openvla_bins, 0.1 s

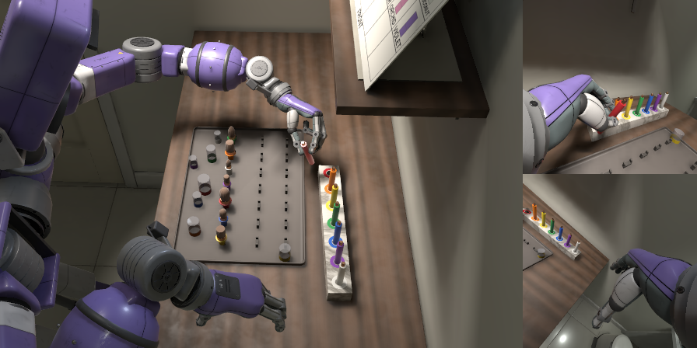R -35 222 849, 1 65 76, 99 -10 8, 96, tips 15 -12 123, 21 106 124, 4 106 125, -13 107 122. L 109 -59 1273, 9 100 1, -95 8 31, 8, tips 15 -33 125, 23 -56 125, 6 -56 126, -11 -43 56. Base. Camera 1055, -1 -64 -77

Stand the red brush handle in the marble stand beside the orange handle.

128 128 128 128 128 128 255 128 128 128 128 128 128 128 128 128 128 128 128 133 128 127 118 116 124 0 128 128 128 128 128 128 128 128 128 128 128 128 128 128 128
